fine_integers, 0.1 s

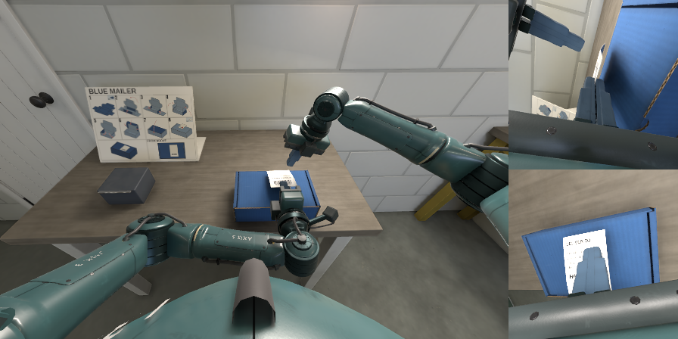R 537 -114 987, 17 27 -95, 3 -96 -27, 0. L 453 -84 967, 98 1 -21, -21 -2 -98, 0. Base. Head 0 43. Camera 112 0 1350, 73 0 -68, 0 -100 0
53686,-11429,98733,-28580,-82,-2565,0,45344,-8407,96651,-13867,13450,-11088,0,0,0,0,-12,7497

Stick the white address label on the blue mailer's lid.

53684,-11426,98738,-28594,-82,-2582,33,44897,-8543,94664,-13776,13580,-11196,0,3,-9,1,2,7495
